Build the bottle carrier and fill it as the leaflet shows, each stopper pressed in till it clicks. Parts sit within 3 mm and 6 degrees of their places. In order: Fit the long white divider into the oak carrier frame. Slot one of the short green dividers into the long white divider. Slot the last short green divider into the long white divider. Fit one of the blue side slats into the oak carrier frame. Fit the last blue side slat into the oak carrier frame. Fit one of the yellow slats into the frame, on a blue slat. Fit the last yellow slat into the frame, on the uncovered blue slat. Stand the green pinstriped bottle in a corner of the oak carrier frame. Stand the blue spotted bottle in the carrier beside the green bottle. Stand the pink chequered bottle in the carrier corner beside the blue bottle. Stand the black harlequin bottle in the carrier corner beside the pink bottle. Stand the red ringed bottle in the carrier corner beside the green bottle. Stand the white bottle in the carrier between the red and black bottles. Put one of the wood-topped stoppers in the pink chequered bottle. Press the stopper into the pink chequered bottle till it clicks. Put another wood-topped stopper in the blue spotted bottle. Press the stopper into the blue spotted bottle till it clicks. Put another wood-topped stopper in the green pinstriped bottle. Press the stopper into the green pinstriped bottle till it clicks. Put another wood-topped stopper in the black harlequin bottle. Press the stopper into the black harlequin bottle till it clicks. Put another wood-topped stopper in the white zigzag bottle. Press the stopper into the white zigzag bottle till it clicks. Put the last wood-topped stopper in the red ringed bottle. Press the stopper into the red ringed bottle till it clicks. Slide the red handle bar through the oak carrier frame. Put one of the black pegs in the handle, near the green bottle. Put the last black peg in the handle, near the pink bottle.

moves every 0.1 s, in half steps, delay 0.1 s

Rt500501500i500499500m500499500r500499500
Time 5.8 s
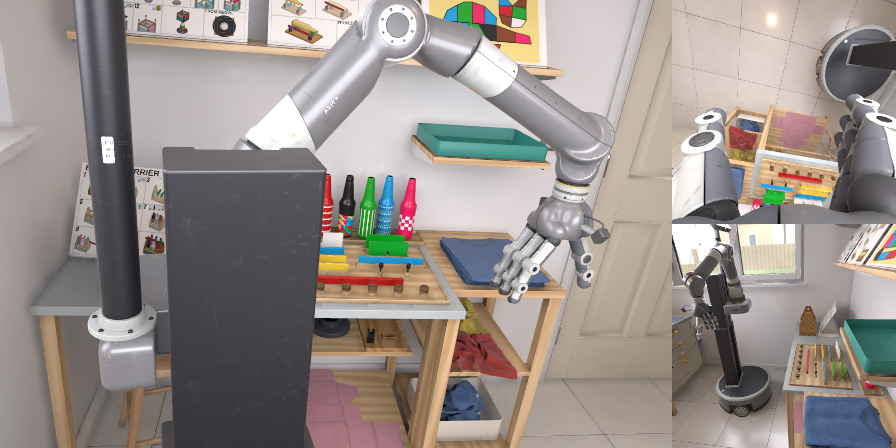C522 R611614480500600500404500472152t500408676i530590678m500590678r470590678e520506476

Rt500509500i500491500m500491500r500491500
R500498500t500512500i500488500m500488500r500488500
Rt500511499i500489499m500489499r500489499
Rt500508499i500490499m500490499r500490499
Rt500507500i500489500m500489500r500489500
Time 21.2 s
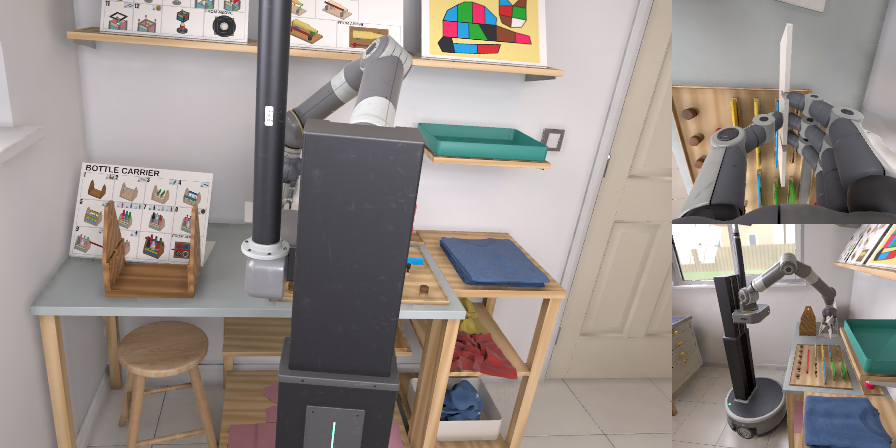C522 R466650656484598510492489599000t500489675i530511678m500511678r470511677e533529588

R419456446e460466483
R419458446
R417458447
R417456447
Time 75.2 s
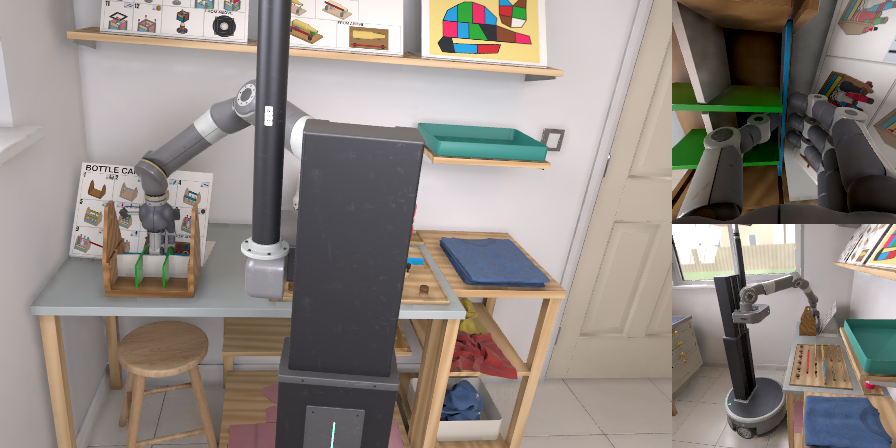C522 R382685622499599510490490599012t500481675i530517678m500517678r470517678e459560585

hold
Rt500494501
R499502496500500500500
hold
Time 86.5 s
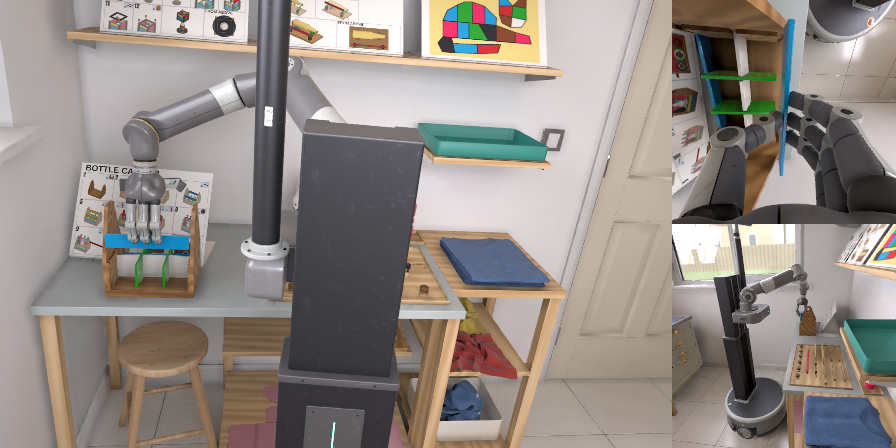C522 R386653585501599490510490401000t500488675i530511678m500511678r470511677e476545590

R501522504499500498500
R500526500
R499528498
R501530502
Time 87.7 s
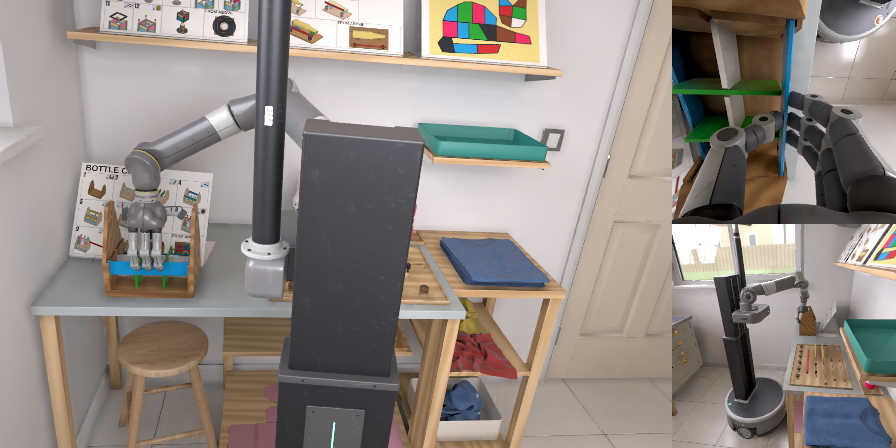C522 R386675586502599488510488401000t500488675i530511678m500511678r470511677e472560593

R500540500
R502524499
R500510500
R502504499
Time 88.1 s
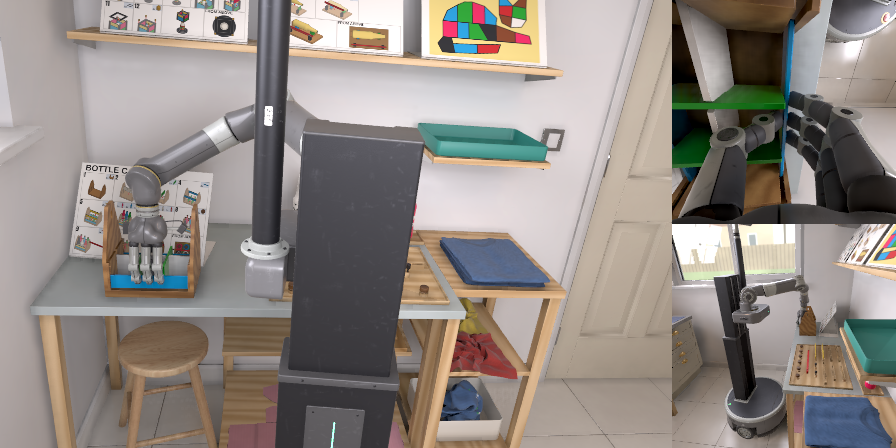C522 R386684586502599489510488401000t500488675i530511678m500511678r470511677e470565593

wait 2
R500500500t500521490i500488495m500487495r500488495
Rt500507497i500496498m500495498r500496498
Rt500499500i500501500m500501500r500501500
Rt500498500i500502500m500502500r500502500
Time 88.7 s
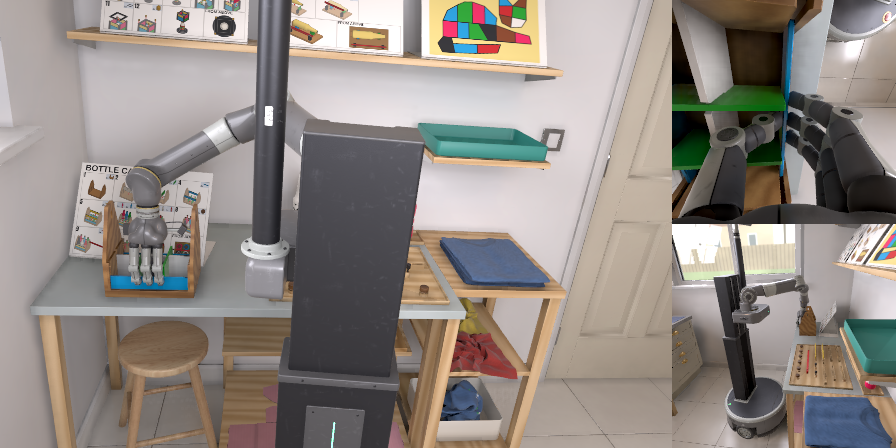C522 R386685586502599489510489401001t500487676i530512678m500511678r470511678e470566593

Rt500497500i500503500m500503500r500503500
Rt500496500i500504500m500504500r500504500
Rt500491500i500507500m500508500r500507500
Rt500490500
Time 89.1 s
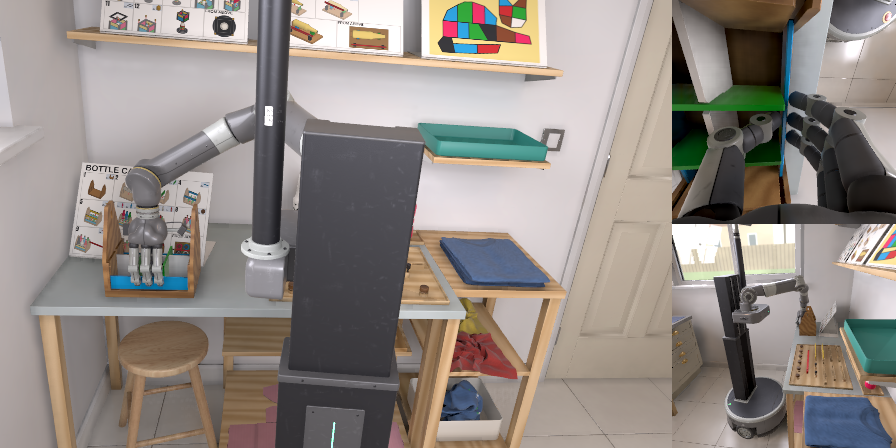C522 R386685585502599489510489401007t500484676i530515678m500515678r470515678e470565593

Rt500490500
Rt500491500m500502500
R502500509
Rt500494500
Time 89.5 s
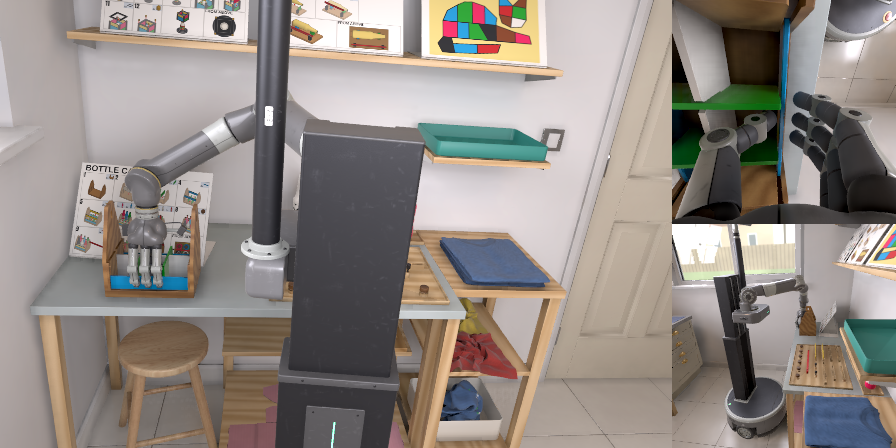C522 R386685584502599489510489401020t500477675i530520678m500521678r470520678e469565592

hold
hold
R502500506t500497501
R502492506
R500478507t500498501
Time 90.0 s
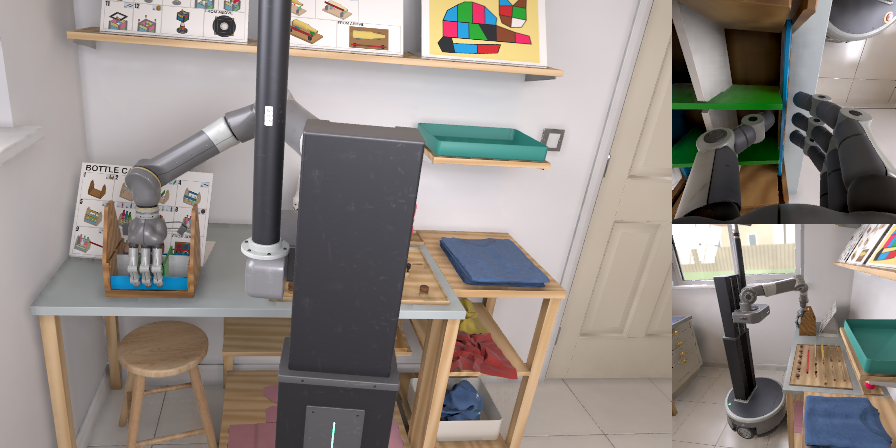C522 R386684585502599490510490401023t500474675i530520678m500521678r470520678e469565592

R500454503t500500501
R502432496500502500500t500503500
R512420489508514501500t500504500e526434495
R525418483515528504500e536418491
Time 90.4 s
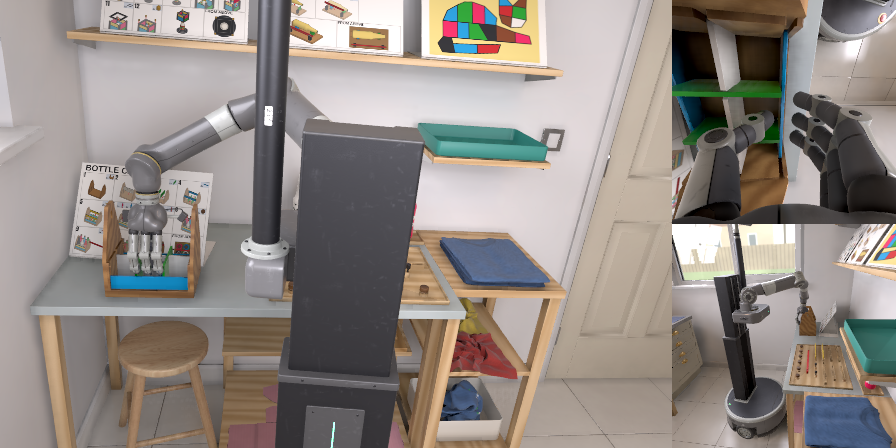C522 R386673585501600491508491401023t500474676i530520678m500521678r470520678e472558592

R545430476519536505500e544408485
R563446470522542506500e546406478
R579458472522546509500e552410476
R591466481518550511500e561416474
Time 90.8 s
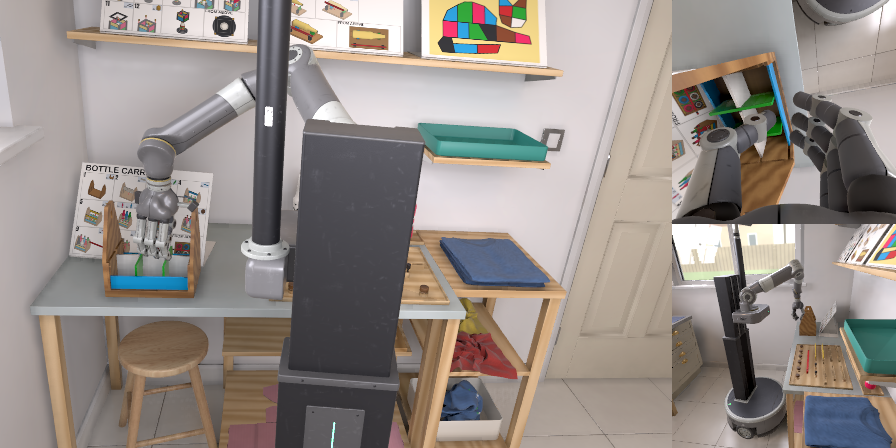C522 R397658580496600507479506402021t500477676i530520678m500521678r470520678e481538589

R600474497511552512500e571430478
R602484513503552510500
R602494528497552512500
R599500541495554514500
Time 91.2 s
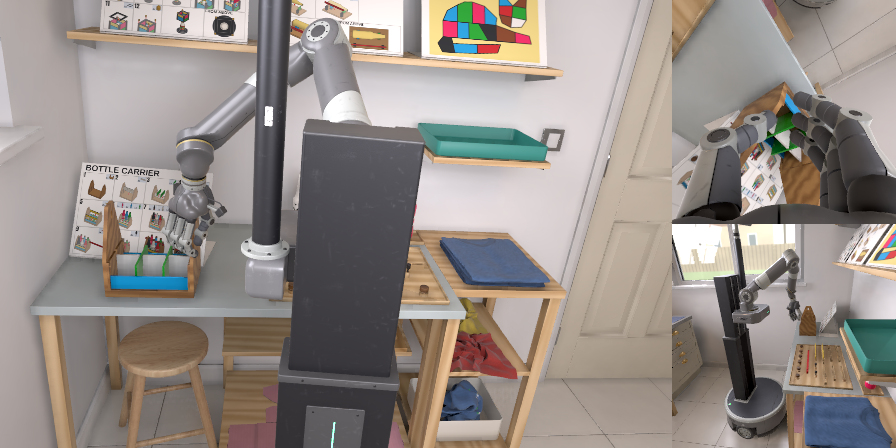C522 R420653581491598517442509419020t500477676i530520678m500521678r470520678e497522584

R593504547494558512500e590488499
R588508553491560512500
R584512562491560512500
R581514567493560510500
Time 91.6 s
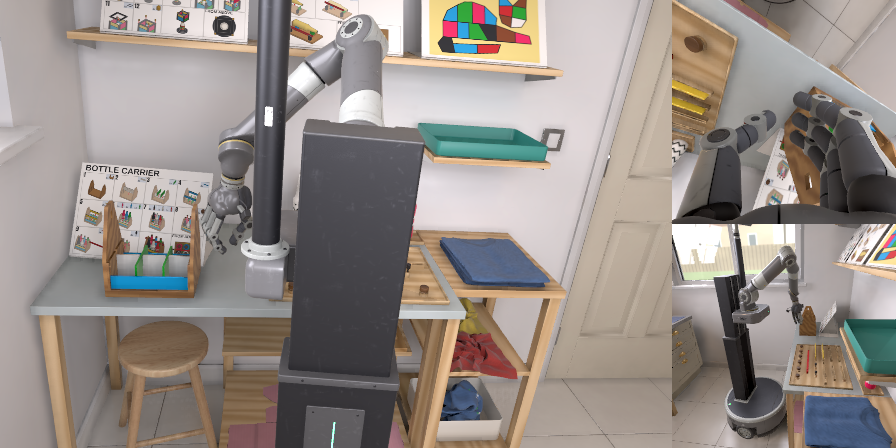C522 R440655592489598517412498453020t500477676i530520678m500521678r470520678e517518583

R579516568493560510500e574514502
R578518569493562510500
R577518572493562510500
R574518572492562509500
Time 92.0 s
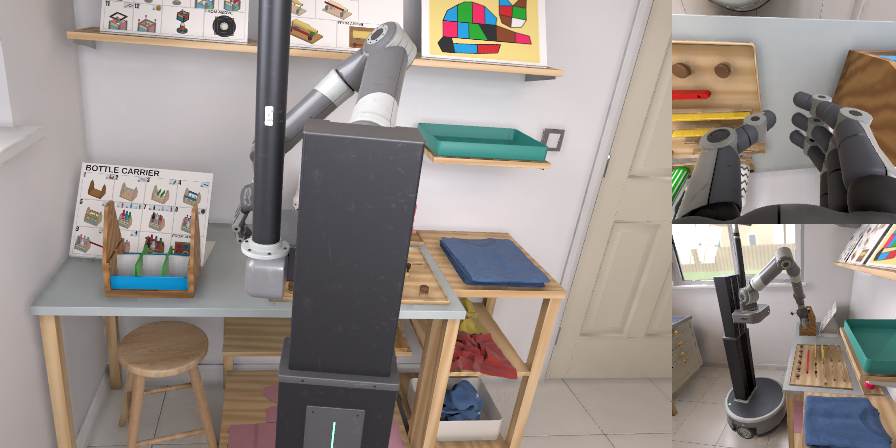C522 R458658607488598517401488499020t500477676i530520678m500521678r470520678e534521583

R574520572492564509500
R574520572493566508500e551528501
R573522570492566506500
R573524570492566506500
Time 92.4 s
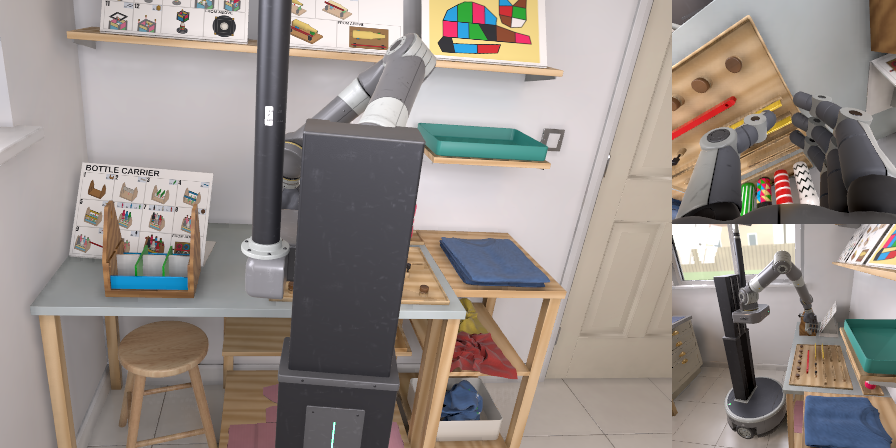C522 R475663623490598516414483548020t500477676i530520678m500521678r470520678e546526583

R569524568492564503500
R565526566492566503500
R561532564492566503500e518538514
R558536556493566500500e513542518
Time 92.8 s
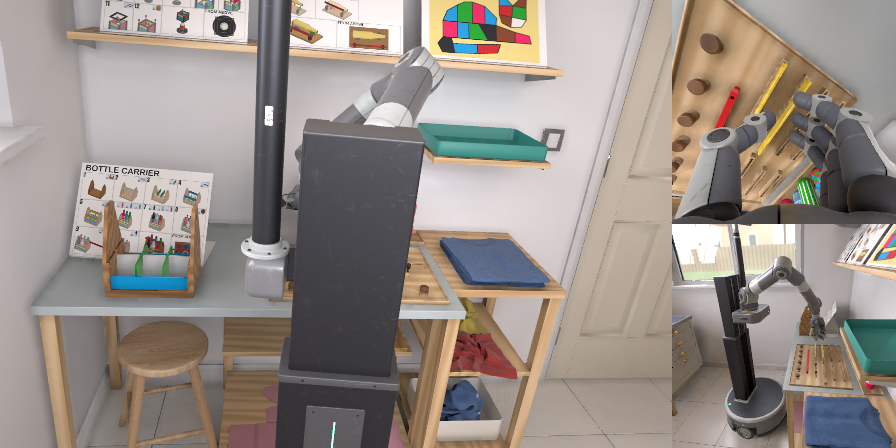C522 R490669638494599513450486585020t500477676i530520678m500521678r470520678e553533584

R544538545494560499500
R527540529497548500500
R512532513497530500500
R504516505500512500500
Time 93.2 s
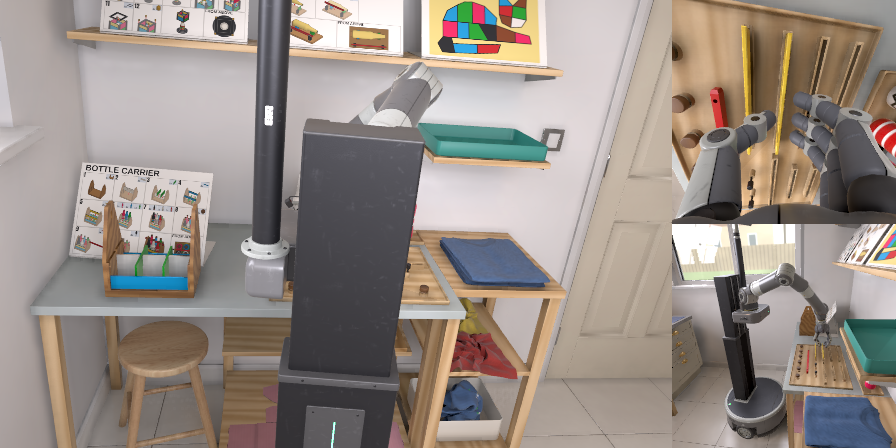C522 R499678646498600509489490599020t500477676i530520678m500521678r470520678e554542588

hold
hold
hold
R502502499t500501500m500498500
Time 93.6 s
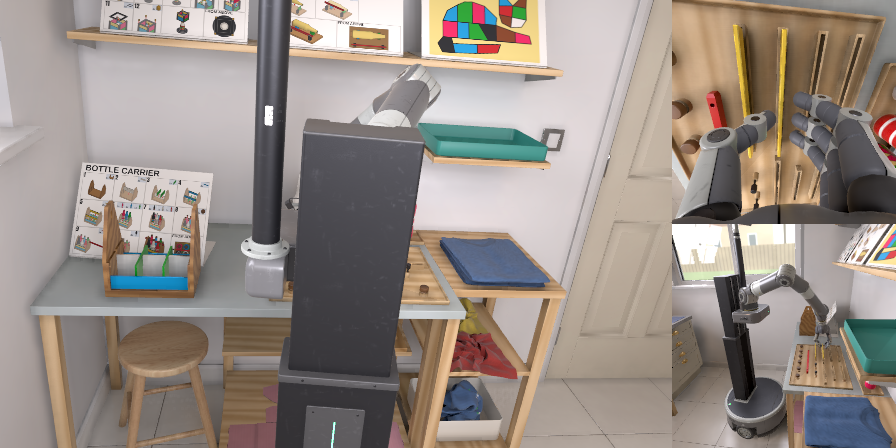C522 R499679647498599510492490599020t500477676i530520678m500521678r470520678e553544589

R502514499t500505500i500495500m500494500r500496500
R500526497499500498500
R499532498t500505500m500494500
R498532501t500505500i500495500m500494500r500496501
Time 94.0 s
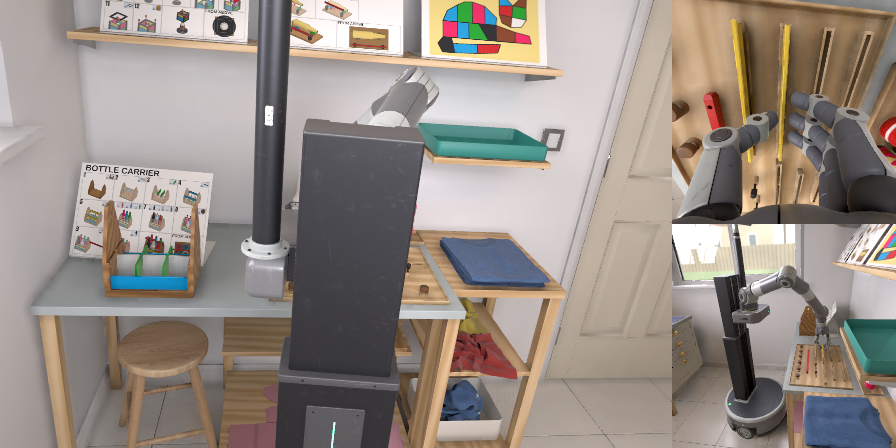C522 R499683646499600509491491599012t500481676i530517678m500516678r470517678e553545590

R500530500t500505500i500495500m500494500r500496501
R502526499502500499500t500505500i500495500m500494500r500495500
Rt500505500i500495500m500494500r500494500
R499504498t500500499i500495500m500499499r500494500
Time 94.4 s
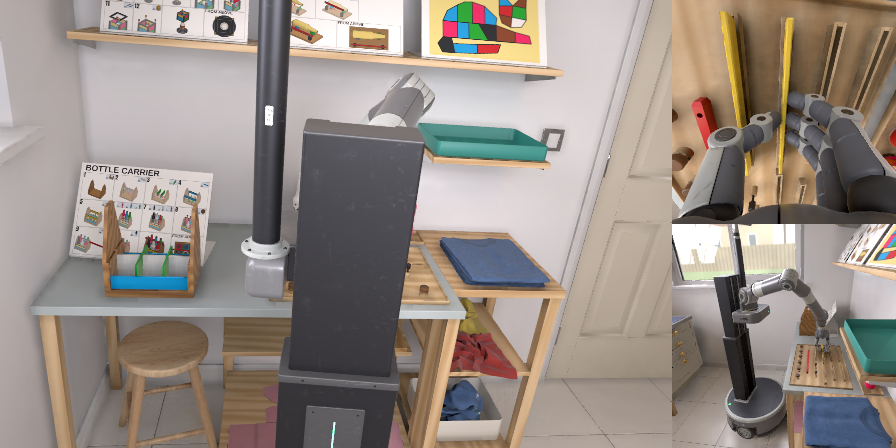C522 R499689646500600510491490599003t500485676i530512678m500511679r470513678e551549593

Ri500500499r500494500
Rt500512494i500494497m500491496r500495497
Rt500524489i500489495m500485494r500490494
Rt500532483i500484493m500481492r500485492
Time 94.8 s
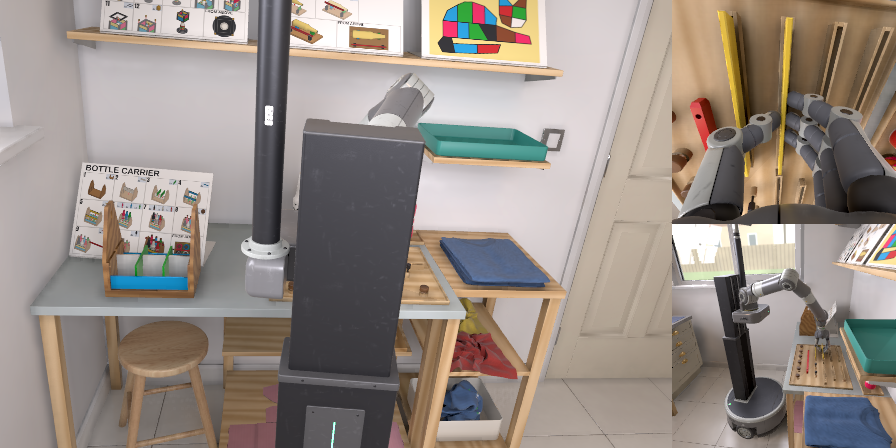C522 R499689647500600510491490599001t500486675i530511678m500510678r470510679e551550593

Rt500530484
Ri500484493
R500498500m500481492
R500490500
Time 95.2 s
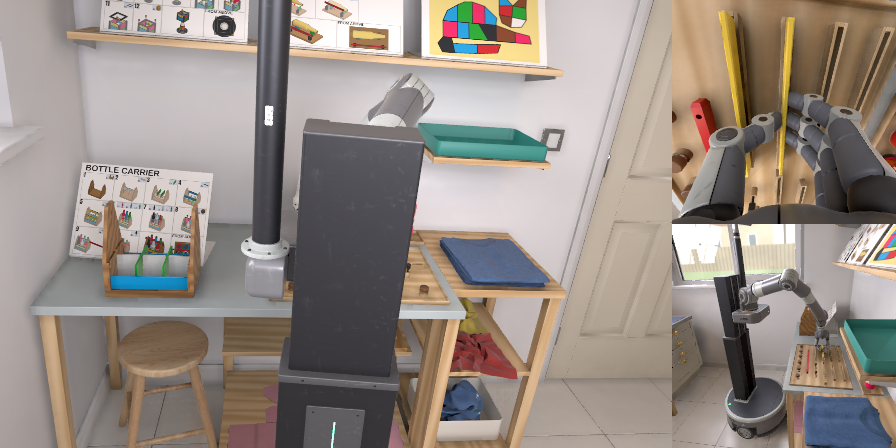C522 R499689646499600510491490599000t500488675i530511678m500510678r470510678e551550593

R500480500e508492494
R499464498
R494450499
R472438496497500500500
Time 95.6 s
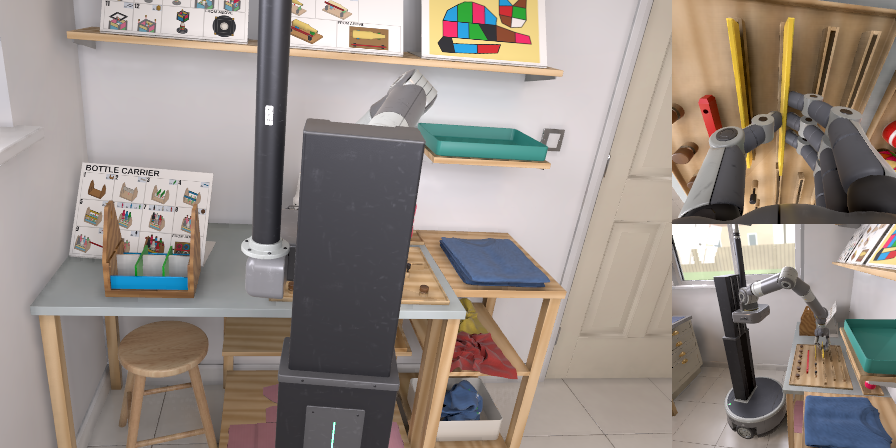C522 R499683646499599510491490599000t500488675i530510678m500510679r470510678e552547591

R444436492496498501500
R422442489494498499500e462476503
R412450489t500528485r500484492e453484508
R408458487497500500500e446486511
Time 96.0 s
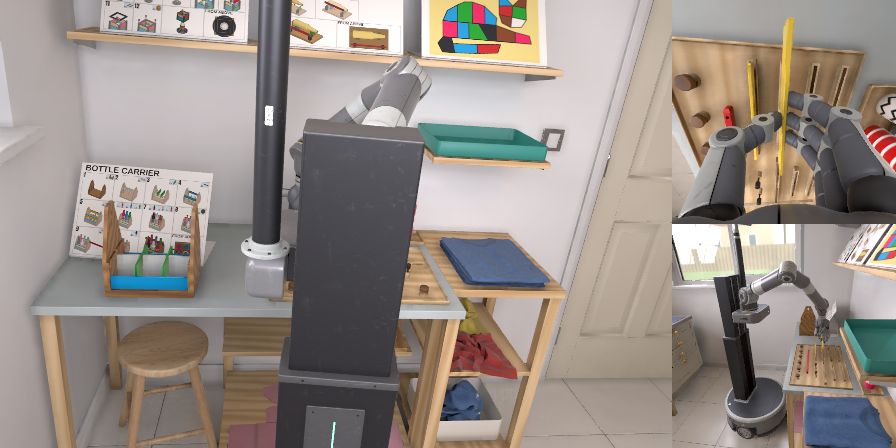C522 R485670644499600507490493599000t500488675i530510678m500510679r470510678e547540590

R406462486497498500500e444490512
R406464486496498501500e442494514
R406468486e441498512
R404468485497498500500e438500512
